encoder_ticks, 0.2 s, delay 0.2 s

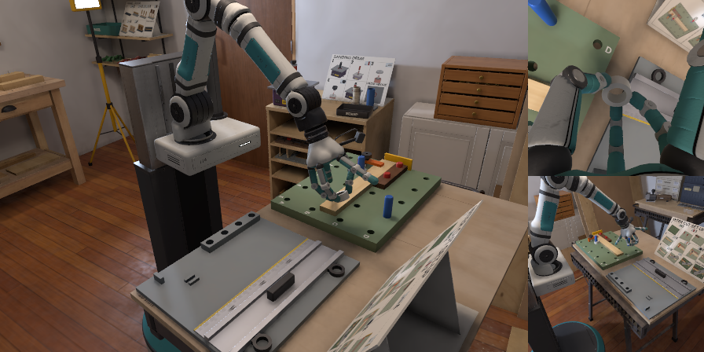R joints -4 16 115 -1 21 117, 640 43 1009, 47 3 -88, -32 -93 -20, 33, tips 0 -23 146, 117 -38 125, 15 20 147, -14 20 147, -117 -38 125. Torso joints 670. Base. Camera 1155 -700 1523, -65 60 -46, 70 72 -5
1999,2225,3361,2036,2287,3378,33,0,-23,146,117,-38,125,15,20,147,-14,20,147,-117,-38,125,670,0,0,2048

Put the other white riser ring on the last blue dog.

1904,2406,3034,2044,2650,3367,18,0,-14,142,117,-38,125,8,12,143,-7,12,143,-118,-38,124,670,0,0,2048
